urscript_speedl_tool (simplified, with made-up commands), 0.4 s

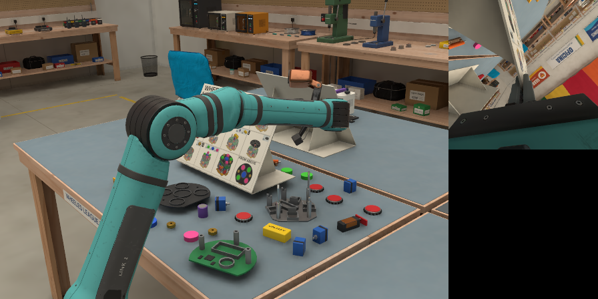R 137 422 1464, -68 17 72, -68 -50 -53, 3. Base. Camera 670, -1 34 94, 100 4 0

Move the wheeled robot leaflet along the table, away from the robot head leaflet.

speedl(in_tool([-0.088, -0.009, 0.192, -0.01, -0.01, -0.01]), a=5)
rq_move(255)
set_base([0.000, 0.000, 0.000])
